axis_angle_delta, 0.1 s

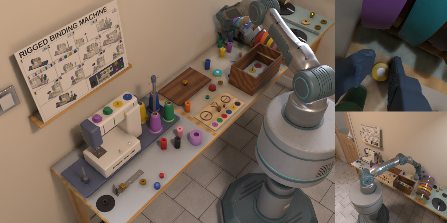R 766 -219 17, 12 -36 -93, -91 -42 5, 25. Base. Camera -549 1016 1341, 57 -35 -74, -52 -85 0

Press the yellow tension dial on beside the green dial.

position: -0.1 0.1 -0.1; gripper: 1.3
base: 0.0 0.0 0.0
